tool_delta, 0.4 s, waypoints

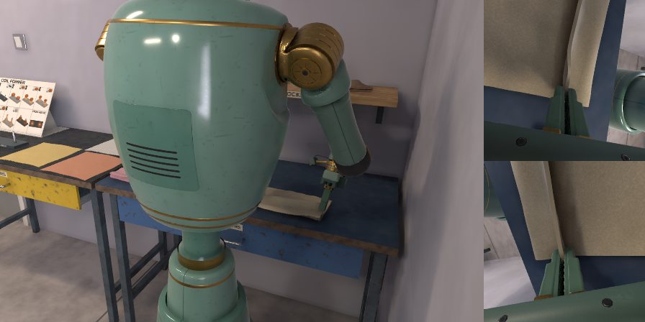R 279 577 1078, -28 92 -28, 39 37 84, 3. L 68 577 1179, 23 84 -49, -40 -38 -83, 3. Base. Camera 1390, 1 36 93, 100 -2 0

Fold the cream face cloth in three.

R500501499500500500525 L500500500500500500525 B500500500
